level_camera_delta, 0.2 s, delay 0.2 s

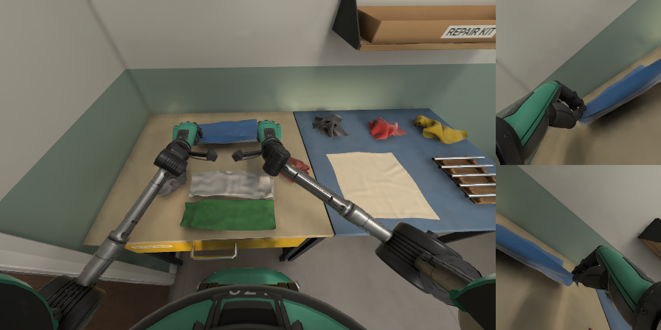R 50 432 469, -3 81 59, -3 -59 81, 0, tips 14 46 125, 22 53 126, 3 51 125, -13 47 122, -27 49 109. L -189 434 465, -1 81 59, 2 59 -81, 0, tips 14 -48 121, 24 -52 125, 4 -56 126, -13 -49 122, -28 -51 109. Base. Head 0 46. Camera 1302, 0 79 61, 100 0 0

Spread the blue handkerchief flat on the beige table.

R501532462504500500500t505534483i497479491m501492496 L501532461504500500500t505480489i496514493m500509496r500499500 B500500500
